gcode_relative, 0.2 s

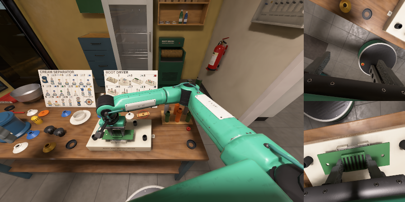R 460 82 121, 0 0 -100, 27 96 0, 51. L 400 427 316, 0 0 -100, 0 -100 0, 110. Base. Head -15 42. Camera 135 -19 617, 72 -19 -67, -26 -97 0

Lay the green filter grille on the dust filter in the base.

T1 G91 G1 X0.0 Y-0.2 Z-4.8 A0.0 B0.0 C0.0 S41.0
